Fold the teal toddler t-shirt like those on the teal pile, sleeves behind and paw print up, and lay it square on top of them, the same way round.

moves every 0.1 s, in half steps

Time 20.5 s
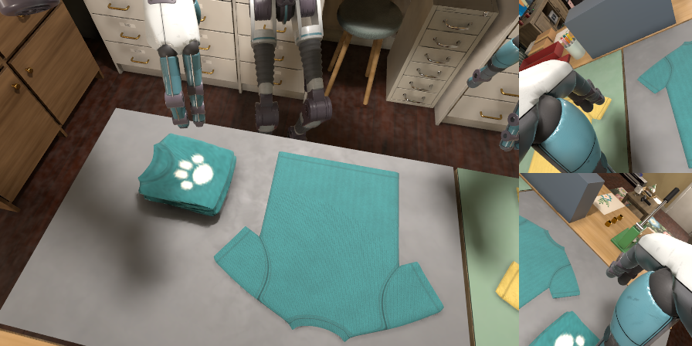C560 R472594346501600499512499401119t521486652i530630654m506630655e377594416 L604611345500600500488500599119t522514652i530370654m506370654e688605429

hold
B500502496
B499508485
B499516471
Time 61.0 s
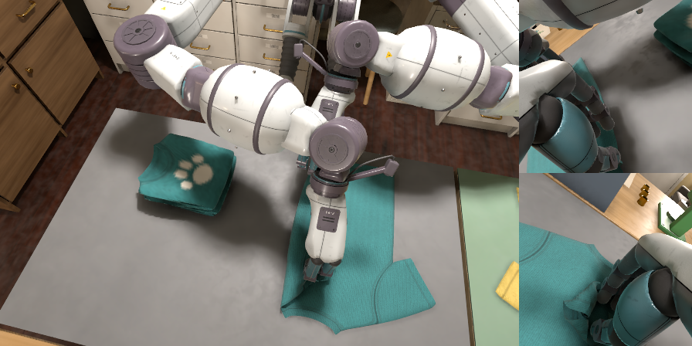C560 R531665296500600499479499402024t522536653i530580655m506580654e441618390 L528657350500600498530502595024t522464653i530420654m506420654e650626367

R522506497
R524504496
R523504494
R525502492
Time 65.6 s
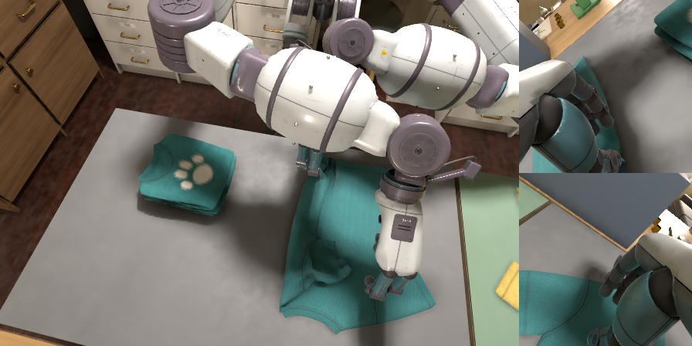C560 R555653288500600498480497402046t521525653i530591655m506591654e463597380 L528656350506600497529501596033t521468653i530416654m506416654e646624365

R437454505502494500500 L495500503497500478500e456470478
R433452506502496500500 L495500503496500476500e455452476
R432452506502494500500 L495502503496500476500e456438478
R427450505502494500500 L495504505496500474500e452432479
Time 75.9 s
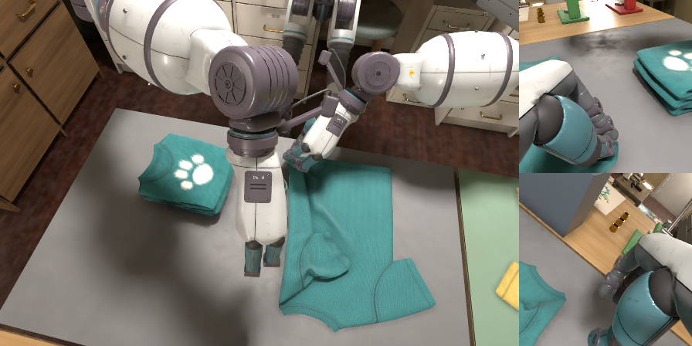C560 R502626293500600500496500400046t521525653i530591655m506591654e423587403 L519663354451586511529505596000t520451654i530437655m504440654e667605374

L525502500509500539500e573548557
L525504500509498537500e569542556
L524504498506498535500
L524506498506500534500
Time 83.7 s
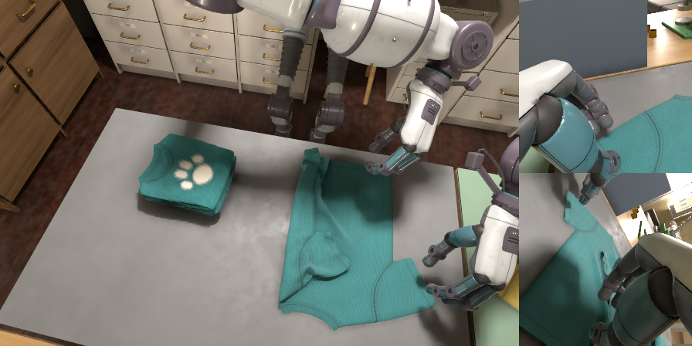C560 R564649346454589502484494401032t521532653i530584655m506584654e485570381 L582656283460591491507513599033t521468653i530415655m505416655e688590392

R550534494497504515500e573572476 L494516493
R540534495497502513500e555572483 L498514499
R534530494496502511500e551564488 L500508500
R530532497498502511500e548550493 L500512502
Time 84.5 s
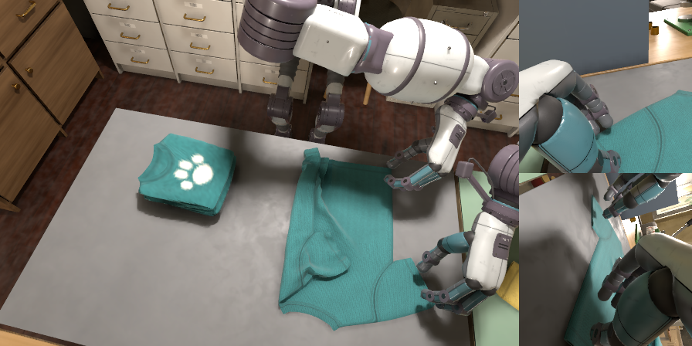C560 R578662343440580502481489402032t521532653i530584655m506584654e506588376 L581661282459591489506514599033t521468653i530415655m505416655e687592391

hold
R500500500
R502508501501498498500 L500508500
R505516503 L500518500
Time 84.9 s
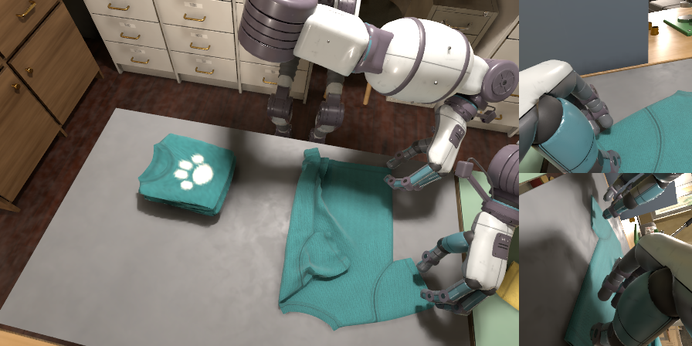C560 R578662343440580502482489402032t521532653i530584655m506584654e506588376 L581662282459591489506515599033t521468653i530415655m505416655e687592391

R503518503503500495500 L498524500
R502518501503500495500 L498522500
R502518501501498496500 L498520500500498500500
R503518503501498496500 L498518500
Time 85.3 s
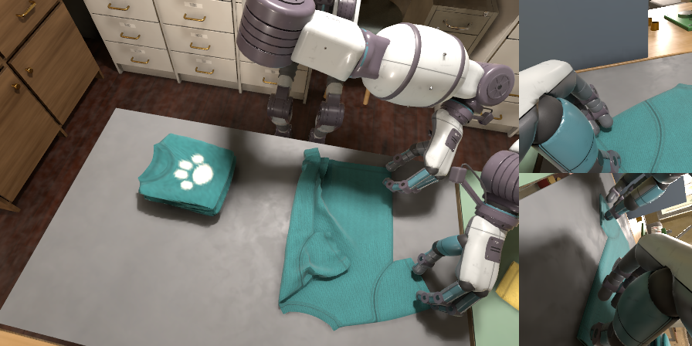C560 R579666344443582503482491402032t521532653i530584655m506584654e505591376 L581666282460591489505515599033t521468653i530415655m505416655e686594390

R503514503 L500516500
R500508500 L502510500
R500504500 L502508500
R500504500
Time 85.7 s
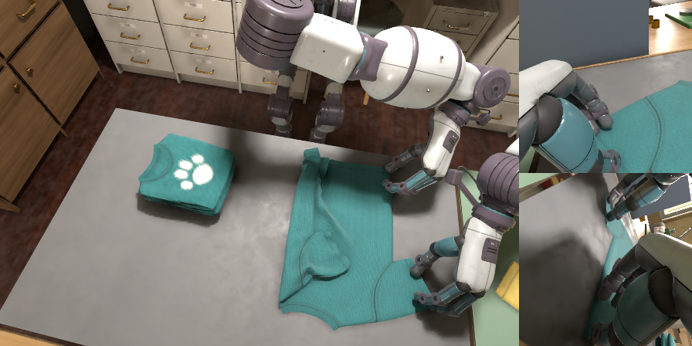C560 R579668344444583503482491402032t521532653i530584655m506584654e505592376 L581668282459591489505514599032t522468653i530415655m505416655e686595390

R500506500
R500506498 Lm501500499
R500506498
Lt498500500
Rt501499500
Lt498501501
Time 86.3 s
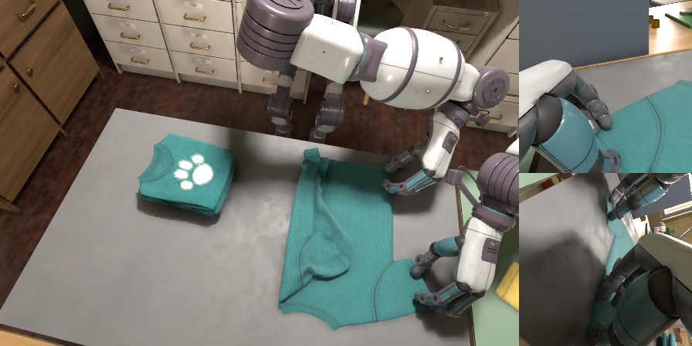C560 R579669344444583503482491402032t520532653i530584655m506584654e505593376 L581668282459591489505514599032t522468653i530415655m506416654e686595390

Lm499500501
Rt502499500
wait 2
Lt498502500
L500508498504500499500
L500508498508500498500t497502500
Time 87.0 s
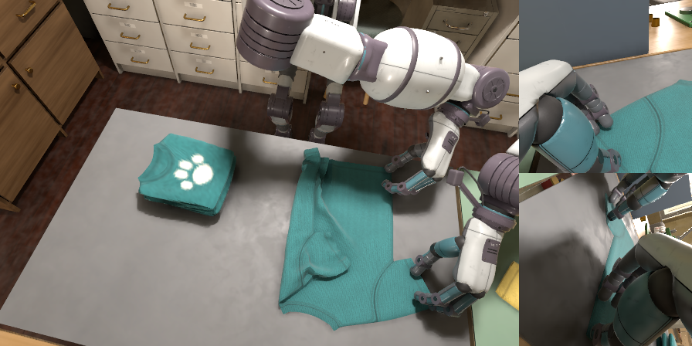C560 R579669344444583503482491402032t521532653i530584655m506584654e505593376 L581668282460591491505512599032t522468654i530415655m505416655e686595390

R498506499502502501500
Rt503499501 Lt498502500
R500504500500500500500
Ri501500500 Lm501500500
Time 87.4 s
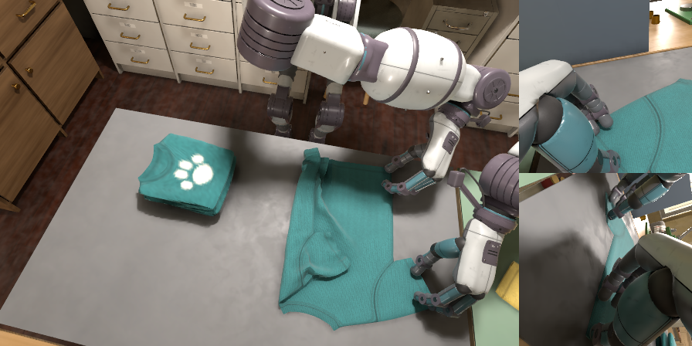C560 R579669344444582503482492402032t521532653i530584655m506584654e505593376 L581668282460591492505511599033t521468653i530415655m506416655e685594389

hold
Rt503498500
Lt499502500
hold
Rt501501500i500498500m500499500 Lt500499500i500502500m499502500
R500506498t500504500i500495500m500496500 L500508500t500495500i500505500m499505500
R499506496
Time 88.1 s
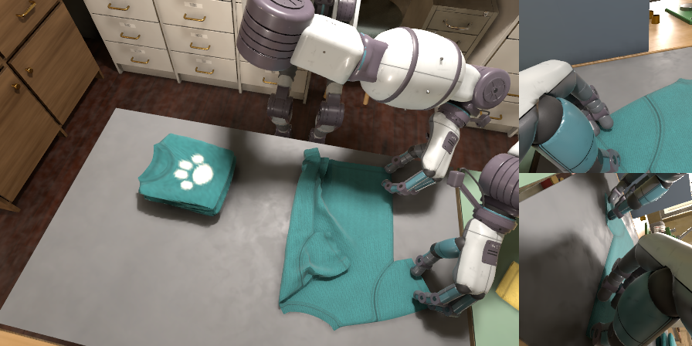C560 R579669344444583503482491402029t521534653i530583655m506582654e505593376 L581668282460591492505511599027t521466653i530419655m506418654e685594389

R499506496498500500500t500505500i500494500m500496500 L500508502t500495500i500505500m500505500
R499506496t500504500i500494500m500496500 L500508502500502502500t500496500i500505500m500505500
R499506496t501504500i500494499m500496500 L500510502499502502500t500496500i500505500
R497506495500500500500t501504500i500493499m500496500 L500510502498500500500t500496500i500505500m500504500
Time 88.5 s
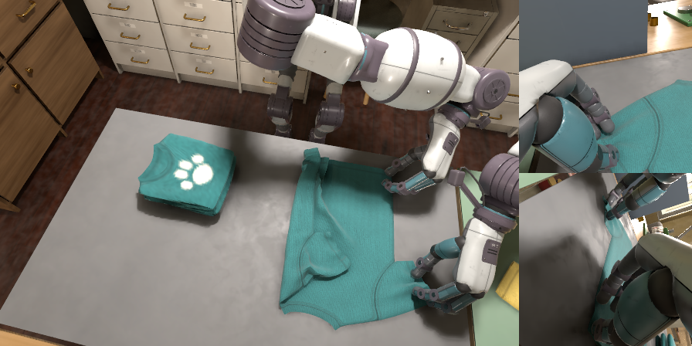C560 R579669343443582502482490402019t521538653i530578655m506577654e505592376 L581668282459591491506513599017t522461653i530424655m506423654e686595390

R497506495498500500500t501504500i500493499m500496500 L501508504498498500500t500496500i500505500m500499500
Rt500504500m500496500 L501508504496500501500t500495500i500505500
R499504496497500503500t500504500i500495500m500496500 L501510504496500501500t500495500i500506500
R499506496497500503500t500504500i500494500m500495500 L501508504494500501500t500495500i500506500
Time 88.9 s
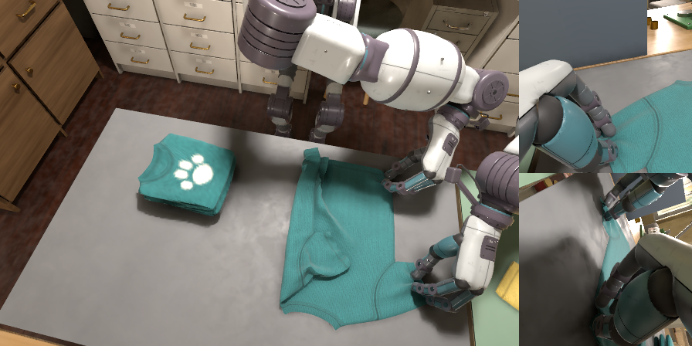C560 R579669342442582500482487403009t521543653i530573655m506572654e506592376 L581668283459590487505516599009t522455653i530431655m506422654e687596391

R499506496496500501500t501504500i500495500m500495500 L500508502494500501500t499495500i500506500m500499501
R497506497496500501500t501504500i500494499m500495500 L500508502493500504500t499496500i500506500
Rt500504500i500493499m500495500 Lt499496500i500506499
Rt500504500m500495500 L500508500t499495500
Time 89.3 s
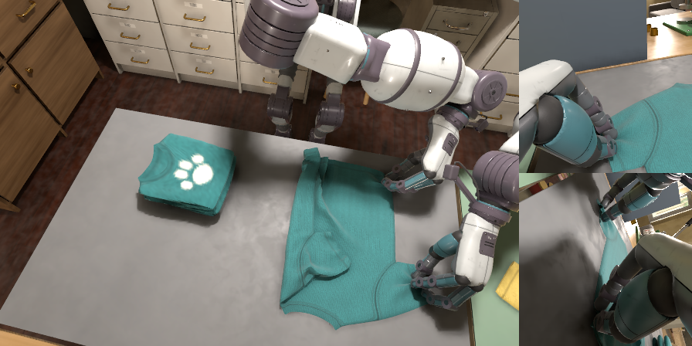C560 R579669341442581498482484403000t521547653i529568655m506566654e507592376 L581668283458589483505521598003t522451654i530436655m506421654e689599392

Rt500504500i500493499m500495500 Lt499495500
Rt500505500i500493499m500495500 Lt499497499
Rt500505500i500493499 L500510498t501485495i499512496m500505499
Rt500507499 Lt502473489i499520492m500509497
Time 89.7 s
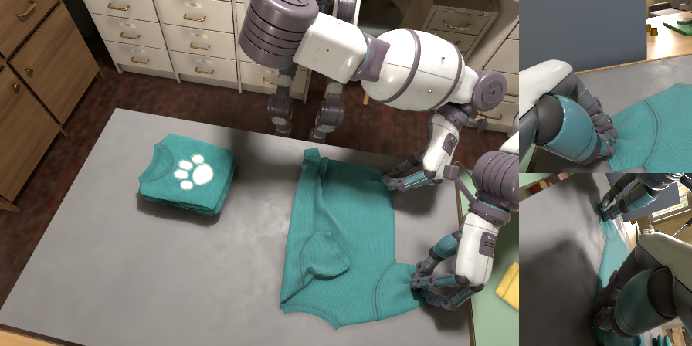C560 R579669341442581498482484403000t521549654i529566656m506561655e507592376 L581668283457589483505521598000t522449654i530436655m506423654e689599392

R500506498t502515495i500488496m500496498 Lt504465484i498526488m500512496
Rt504527489i499480492m501492496 Lm500509496
Rt505535483i499475488m501488493 Lt506473486i494517491
Li497519491
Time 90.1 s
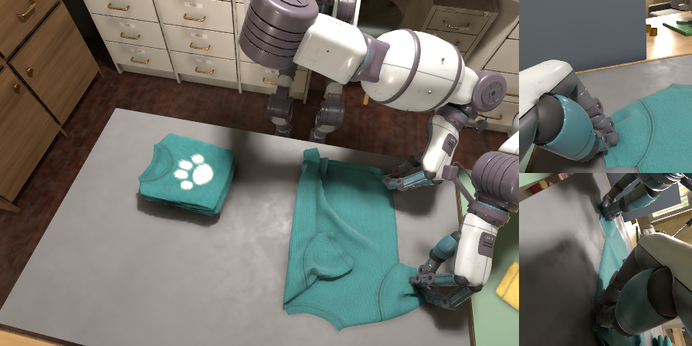C560 R579669341442581498482484403000t519553653i528563655m504559654e507592376 L581669283457589483505521598000t517441651i531442653m505426652e689599392

hold
Rm503491495 Lm501508498
hold
hold
hold
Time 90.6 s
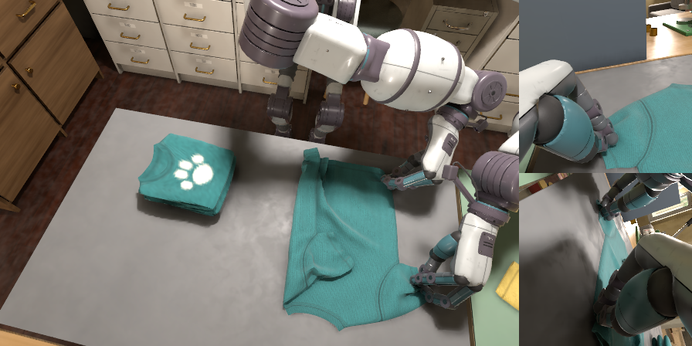C560 R579669341442581498482484403000t519554653i529563655m505559654e507592376 L581669283458589483505521598000t515442651i529443653m506426652e689599392

R498498500500498490500e470518497 L500496500502498491500
R496492501501496477500e439538494 L496486501502496483500
R490488500500496473500e431532496 L492480500501496479500
R490486502500496473500e436518499 L490478500501498479500
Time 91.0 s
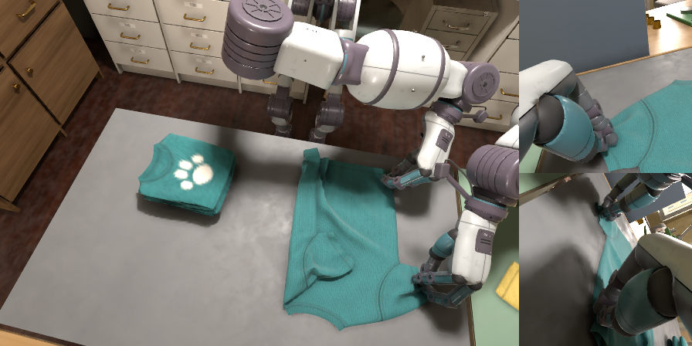C560 R578668341452588497482486403000t519554653i529563655m505559654e497597375 L581667283466593483505519598000t515441650i529443653m506426653e687596390

R492484502497494472500t506530486i499477489m502491495e433506502 L490474502501498479500
R492488502497496470500t505525490i499481492m502493497e431492504 L491474504501496477500t509479491i499515493m500506498
R490488500496496468500t506528488i499479491m502492496e434476508 L486474503501498477500t508486495i500510496m500504499
R488488501498496467500t505531486i496477490m502491495e426488509 L484474502501498477500t509483493i499512494m501505498
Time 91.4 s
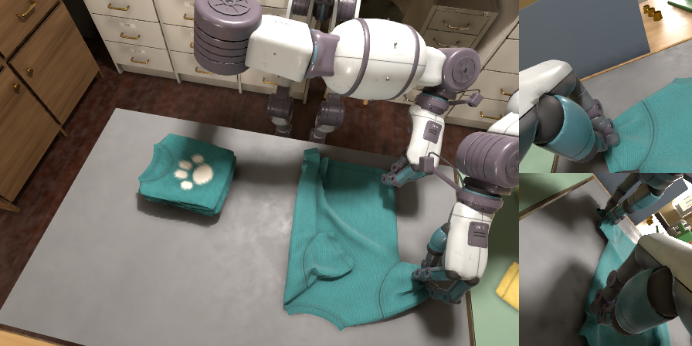C560 R578665341475597492483488402000t520554653i532561655m506560654e484595376 L579661284483597483506518598000t516441651i531443653m505426653e682590387

R486490501498496466500t505532485m501489494e416508512 L482474502500498475500t508484494i498511495
R486492501498496466500i497478489 L482476502500498475500t508483493i497511495
R490492500499498478500t502497500i498504500m501505500 L488484501502498483500t507486495i497507497m500504499
Rt503497501 L496494501t507487496m500503499
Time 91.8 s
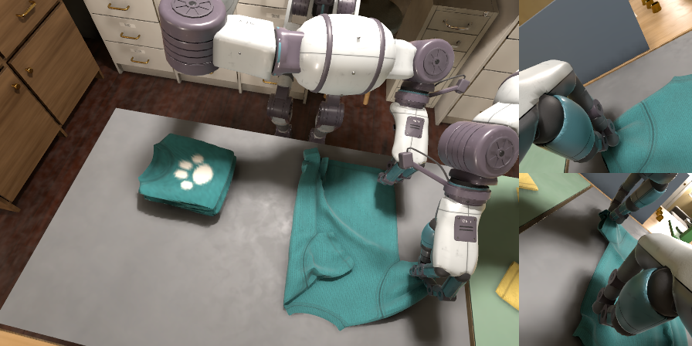C560 R576663342494599491483490402000t519554652i530564655m504562654e469597379 L576656284497599484507517598000t516441650i531445652m506426654e675584382

R504502499500500498500t503497501 Lt507491497i499505498m500502499
R504502499t503510497i500492497m501498499
Rt502508497i500492497
Rt502503498i500495498m499499499
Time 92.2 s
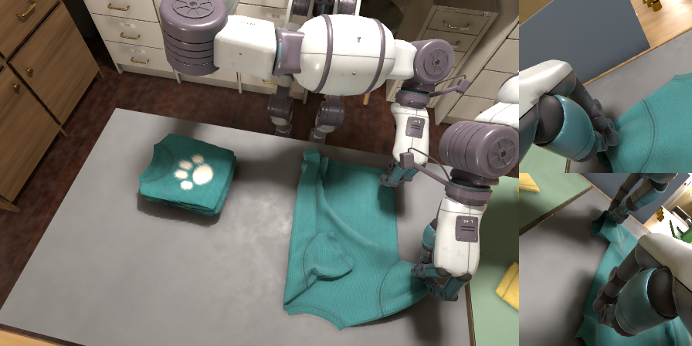C560 R576663342495599491483490402000t520555652i531565655m506564654e469598379 L576656284497599484507516598000t516441650i530444653m506425654e675584382

Rt501497500i500499500m499501500 L498500500
R500500500t501498500 L498500500
R500500500t501500500 L498502499
hold
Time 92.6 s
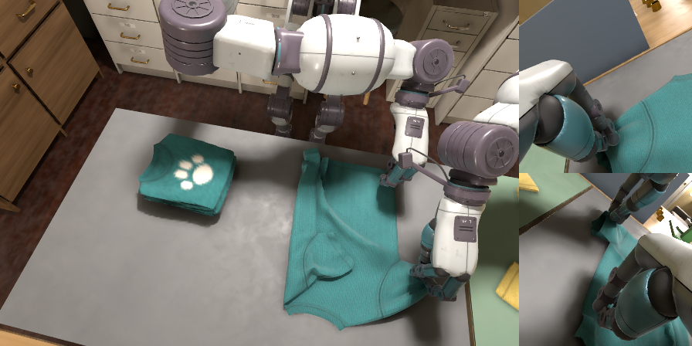C560 R576663342495599491483490402000t519553652i531565655m505564654e469598379 L576657284497599484507516598000t515441650i530444653m506425654e675584382

hold
Rm500499500
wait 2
Rm501499500
hold
R500500500500500502500t501496500i500503500m500503500
R502500500501500504500t501485501i501516502m500510500
R503500497501500506500t501475501i502521501m500522501
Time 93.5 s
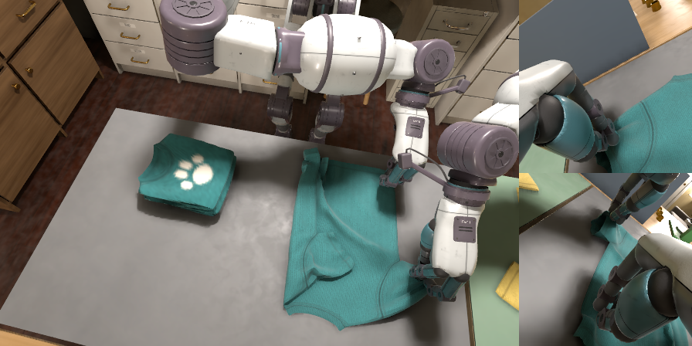C560 R576663342493599491483490402000t520548652i531570655m505567654e470597379 L576657284497599484507516598000t515441650i530444653m506425654e675584381

R505502497502502508500t500477501i500521500m500516500
R506504499504502509500t500486500m500515500
R506504501504500509500i498506499
R505502497502500510500
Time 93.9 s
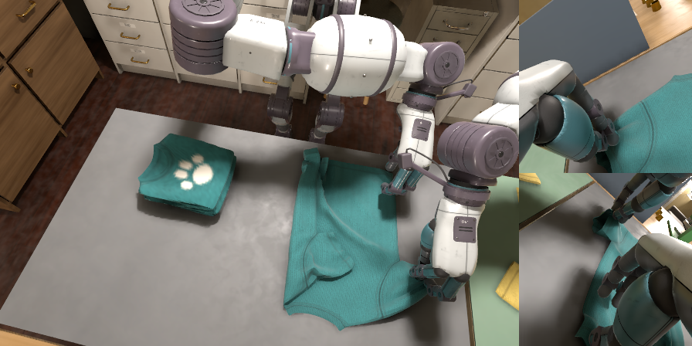C560 R577664341487599494483491402043t520526653i531590655m505588655e474596378 L576657284497599484507516598000t515441650i530444653m506425654e675584381

R507502496502502510500t501500500i499500499
R508502498503502512500
R508502498503502512500i500499500
R508502498502500510500
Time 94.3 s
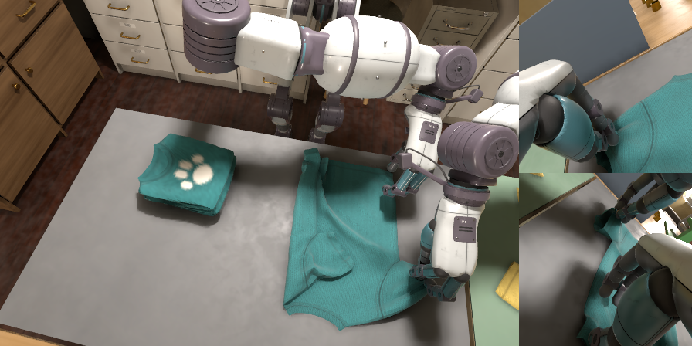C560 R578664341480598496482492402043t521526653i530590655m505589655e480594377 L576657284497599484507516598000t515441650i530444653m506425654e675584381

R505502497504500509500
R505502497504502509500
R508502498502502510500
R506502499502500508500e518506498
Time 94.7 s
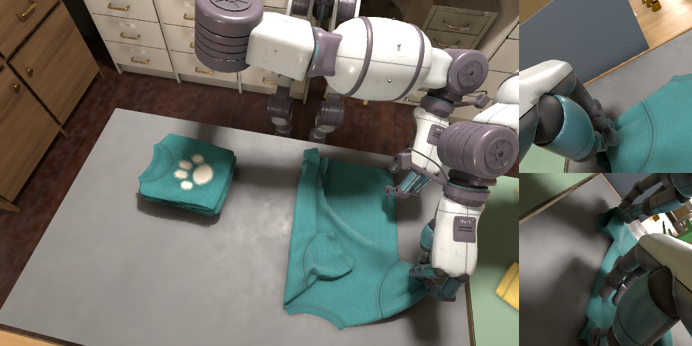C560 R579664340473596498482493402043t521526653i530589655m505589655e485593376 L576657284497599484507516598000t515441650i530444653m506425654e675584381

R504502499501500506500e510518498
R502504500501500504500e508516498
hold
hold
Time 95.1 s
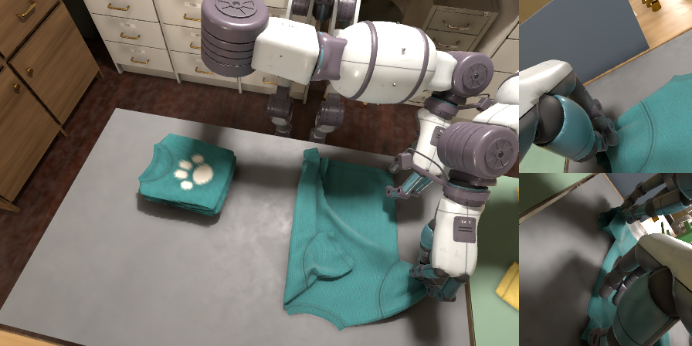C560 R579665340470595499482493402043t521526653i530589655m505589655e487596376 L576657284497599484507516598000t515441650i530444653m506425654e675584381

hold
hold
hold
R502500500
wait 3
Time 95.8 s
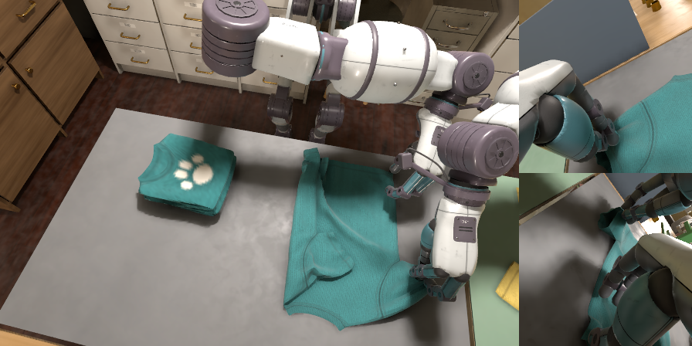C560 R580665340470595499482493402043t521526653i530589655m505589655e487596376 L576657284497599484507516598000t515441650i530444653m506425654e675584381

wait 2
R500504500
R500512498502500500500
R500518498
R498518499 L500500500
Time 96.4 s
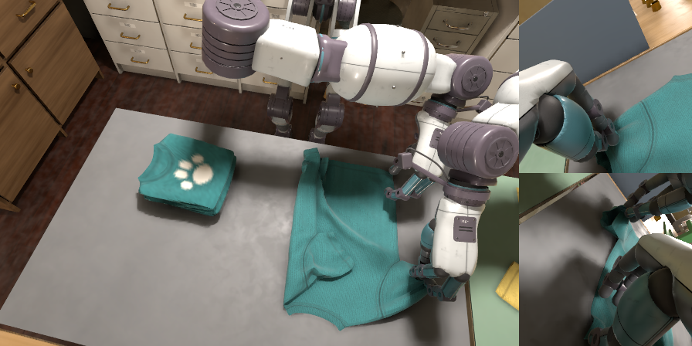C560 R580667340470595500482494402043t521526653i530589655m505589655e487597376 L576657284497599484507516598000t515441650i530444653m506425654e675584381

R498516500
R500512500
R500510500
hold
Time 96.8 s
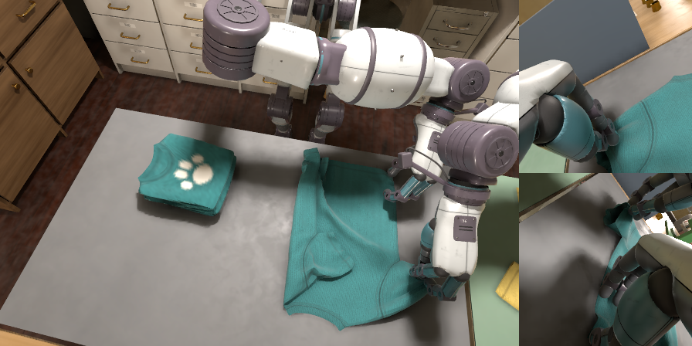C560 R580669340470595500482494402042t520527653i530589655m505589655e487598376 L576656284497599484507517598000t515441650i530444653m506425654e675584381

R498506499t502500501
hold
R498508500t503500501
R498508500
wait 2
Rt503498501
hold
Rt504498501
Rt504498500
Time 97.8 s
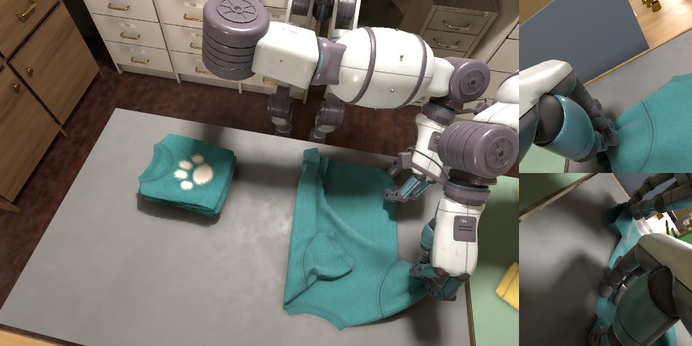C560 R580669340470596501482495402042t521527653i530589655m505589655e487598376 L576656284497599484507517598000t515441650i530444653m506425654e675584381

hold
hold
Rt504498500
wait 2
R500508498500500500500t505498501
hold
Rt505498501
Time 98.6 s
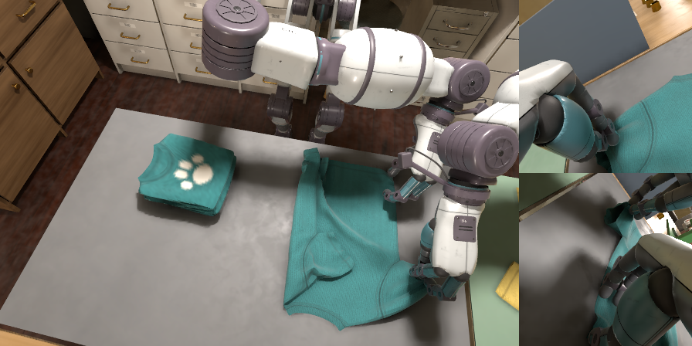C560 R580669340470596501482495402042t521527653i530589655m505589655e487598376 L576656284497599484507517598000t515441650i530444653m506425654e675584381

R500508500
hold
Ri499500500
hold
hold
Rt505498501
Rt506498501i501500500
hold
hold
R500508500
hold
hold
Rt505497500
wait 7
R500508500502500501500i499501500
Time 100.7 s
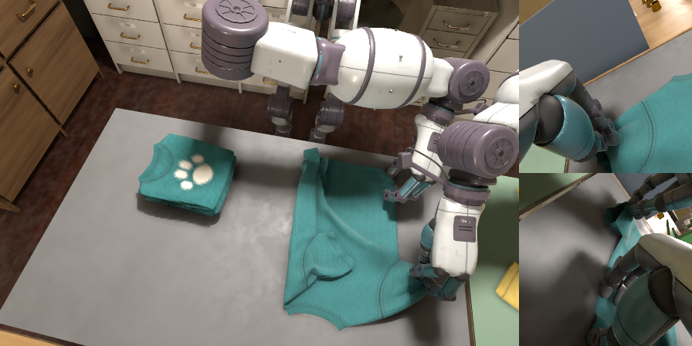C560 R580669340470596501482495402043t521526653i530589655m505589655e487598376 L576656284497599484507517598000t515441650i530444653m506425654e675584381

R500508498506500501500
R500508500506500499500t505498501
R500508500t503499501
hold
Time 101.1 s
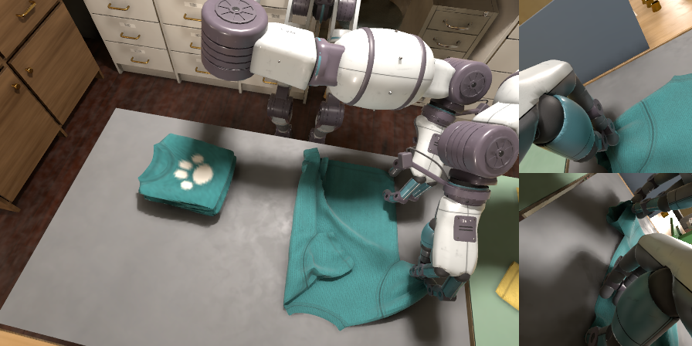C560 R580668340471596504482499402044t524525654i529589655m505589655e487598376 L576656284497599484507517598000t515441650i530444653m506425654e675584381

Rt501500500i501500500
hold
Rt500499500
Rt499500500
Rt499501500
Rt498502500i501499500m500498500
R500508498t498505500i500496500m500494500
Rt498506500
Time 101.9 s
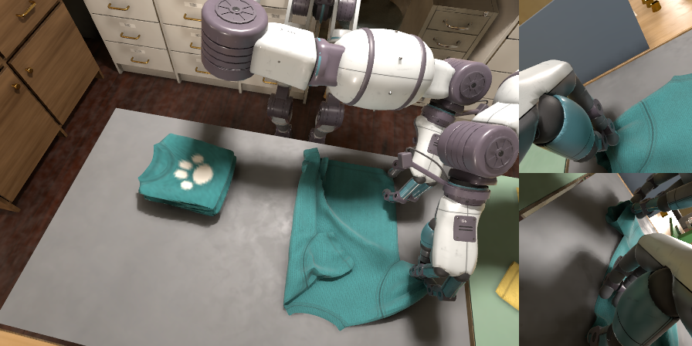C560 R580669339471596503482498402038t522528654i529588654m505585655e487598376 L576656284497599484507517598000t515441650i530444653m506425654e675584381

R499508496t499505500m500494500
Rt500505500i501496500m500494500
R499506496t500505500m500494500
R499506496t500505500i501496501m500494500
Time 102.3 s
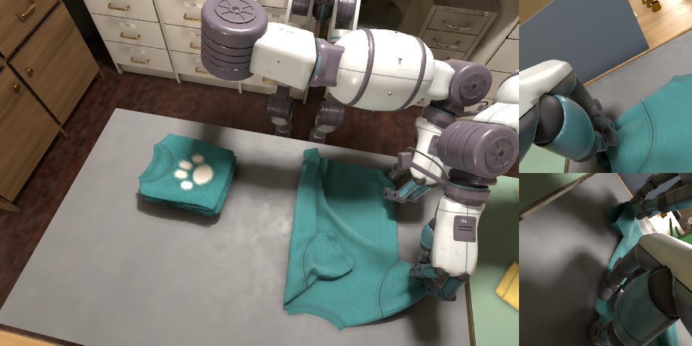C560 R579669339471596503482498402027t522534654i530584654m506578655e487598376 L576656284497599484507517598000t515441650i530444653m506425654e675584381

R499508496t500505500m500494500
R500508498t500505500i500496500m500494500
R500508498t500505500i500494500m500494500
R499508496500500500500t500505500i500494500m500494500
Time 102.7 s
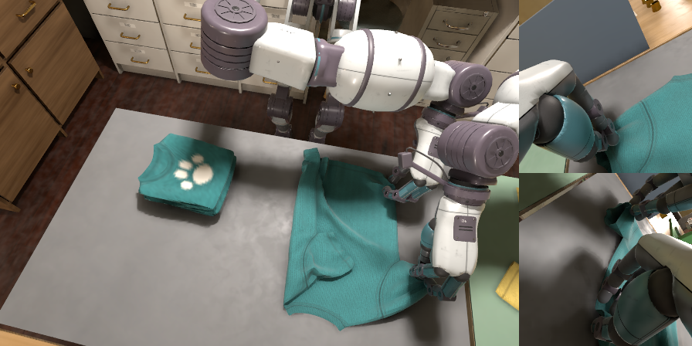C560 R579668338471596503482498402015t522540654i529580655m506571655e487598376 L576656284497599484507517598000t515441650i530444653m506425654e675584381

Rt500505500i500494500m500494500
R498508499t500505500i500493500m500494500
R498508499500500502500t500505499i501493499m500494499
R498508499t499506499i501492499m500494499
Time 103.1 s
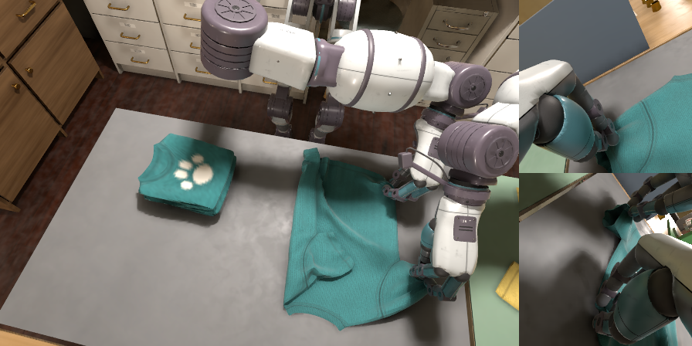C560 R579668337470596501482496402003t522546653i530575655m505563655e487598376 L576657284497599484507517598000t515441650i530444653m506425654e675584381

Ri500491499
R500508500t500504500
Rt500505500i500491499
Rt500506500i500491499
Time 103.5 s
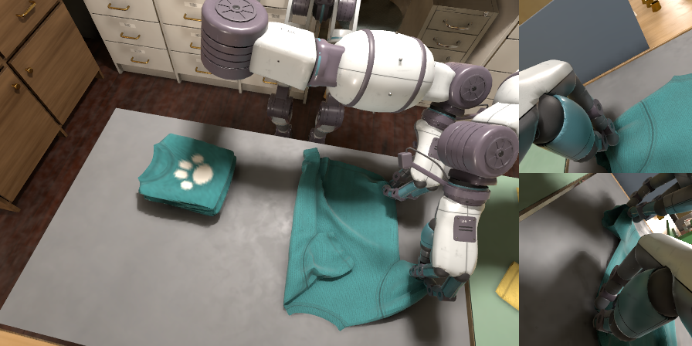C560 R579668336470595501482496402000t522547654i530571656m505563655e487598376 L576657284497599484507517598000t515441650i530444653m506425654e675584381

Rt500502499i500490498
Rt500510497i500491497m501496498
Rt502523492i499483493m501492496
Rt504535486i499478490m502488494
